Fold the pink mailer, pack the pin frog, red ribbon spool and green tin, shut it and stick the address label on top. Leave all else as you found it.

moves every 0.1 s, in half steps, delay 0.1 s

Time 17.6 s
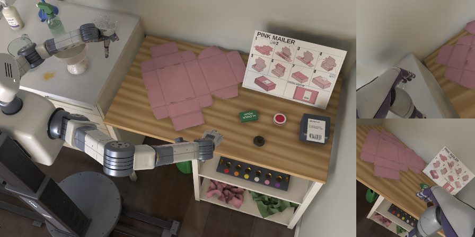C558 R507852430500600500532500595096t515488623i521606624m504606625r487607622l472604602e436766379 L395846571500600500468500405096t515512623i521394624m504394625r487393622l472396602e307825544

hold
R500496500 L500496500
R500484500e500484500 L500484500e500484500
R500468500e500466500 L500466500e500466500
R500454500e500456500 L500452500e500454500
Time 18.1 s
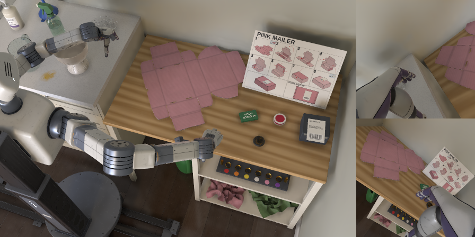C558 R507849430500600500532500595096t515488623i521606624m504606625r487607622l472604602e436765379 L395844571500600500468500405096t515512623i521394624m504394625r487393622l472396602e307824544

R500446500e496452501 L500446500e502452500
R500450500e498454500 L500452500e502456500
R500458500e500456500 L500458500e500458500
R500458500e500458500 L500458500e500458500
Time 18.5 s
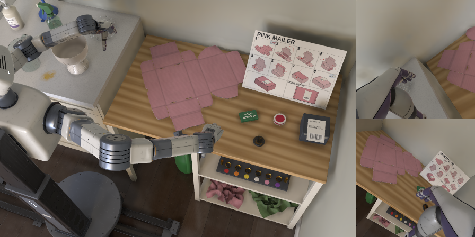C558 R507839430500600500532500595096t515488623i521606624m504606625r487607622l472604602e435755379 L395833571500600500468500405096t515512623i521394624m504394625r487393622l472396602e308814544

R500460500e500460500 L500460500e500458500
R500460500e500460500 L500460500e500458500
R500466500e502462500 L500466500e498462500
R500478500e504472499 L500478500e498472498
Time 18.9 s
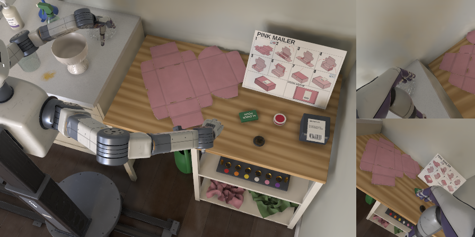C558 R507830430500600500532500595096t515488623i521606624m504606625r487607622l472604602e435746379 L395824571500600500468500405096t515512623i521394624m504394625r487393622l472396602e308805544

hold
hold
hold
R500498500
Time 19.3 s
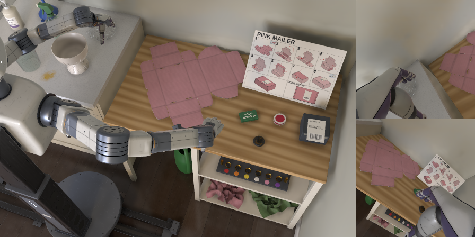C558 R507828430500600500532500595096t515488623i521606624m504606625r487607622l472604602e436742379 L395822571500600500467500405096t515512623i521394624m504394625r487393622l472396602e307801544

hold
B500498500
B500491501
B500480503
B500468504
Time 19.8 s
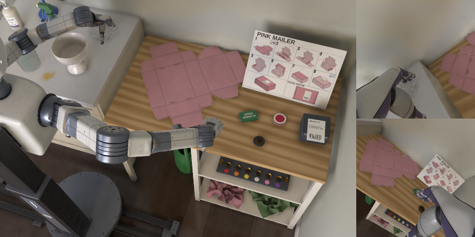C558 R507828430500600500532500595096t515488623i521606624m504606625r487607622l472604602e437742378 L395822571500600500468500405096t515512623i521394624m504394625r487393622l472396602e309801543

B500458505
B500449506
B499443507
B498438507
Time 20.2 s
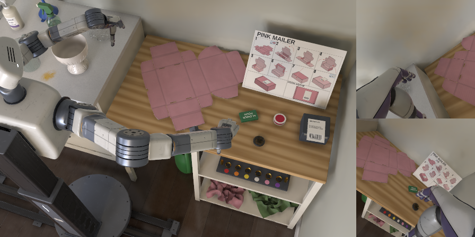C558 R522828427500600500531500595096t515488623i521606624m504606625r487607622l472604602e455742375 L407822567500600500469500405096t515512623i521394624m504394625r487393622l472396602e323801537

B499436508
B499435508
B497437508
B497440507
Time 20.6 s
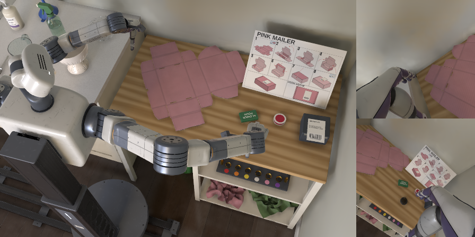C558 R552828422500600500529500596096t515488623i521606624m504606625r487607622l472604602e482742368 L433822559500600500471500404096t515512623i521394624m504394625r487393622l472396602e347801528

B498446506
B498453506
B498461505
B498472503
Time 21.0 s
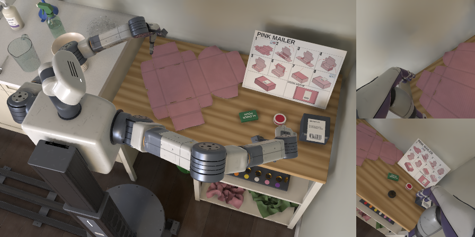C558 R575828417500600500527500596096t515488623i521606624m504606625r487607622l472604602e507742363 L454822552500600500473500404096t515512623i521394624m504394625r487393622l472396602e368801519

B499483502
B500493501
hold
hold
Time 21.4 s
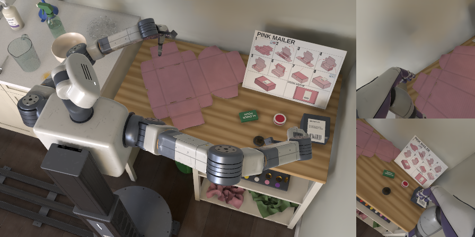C558 R584829416500600500526500597096t515488623i521606624m504606625r487607622l472604602e515742361 L462822550500600500474500403096t515512623i521394624m504394625r487393622l472396602e376801516

hold
hold
hold
R468510530506496499500 L492514518508502498500 B500500500
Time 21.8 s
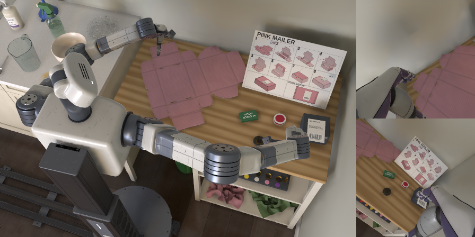C558 R582828416500600500526500597096t515488623i521606624m504606625r487607622l472604602e515742361 L461822550500600500474500403096t515512623i521394624m504394625r487393622l472396602e376801517

R433518560512492497500 L482530537513502495500
R418518574511490495500 L474538547515504495500
R418518574511490495500 L476538546515504495500
R422522573514490497500 L481536543517504494500
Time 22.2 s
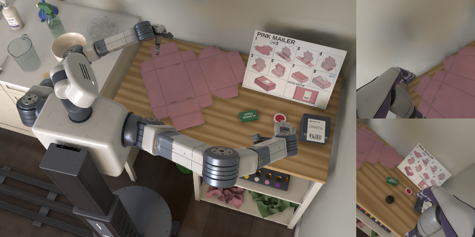C558 R571831427502600506521494598096t515488623i521606624m504606625r487607622l472604602e513742359 L458827557502600508472508404096t515512623i521394624m504394625r487393622l472396602e370805517

R425524570514490499500 L482536541517504494500
R425524570514490497500 L481536541515504495500
R423524570514490497500 L479536544515502493500
R422524575512490497500 L477536546517502492500
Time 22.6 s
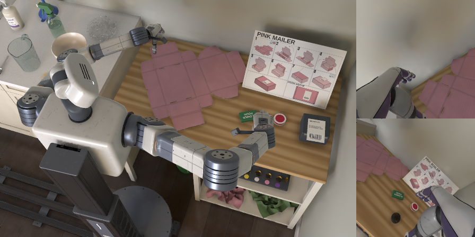C558 R557835440503599514515485598096t515488623i521606624m504606625r487607622l472604602e514745357 L454834565506598518470519406096t515512623i521394624m504394625r487393622l472396602e362810517

R429526575510492498500 L479536544517504494500
R435530578508492498500 L481536541515504495500
R438532579508492498500 L482536541515504495500e472514496
R440534581506494499500 L482536541515502495500
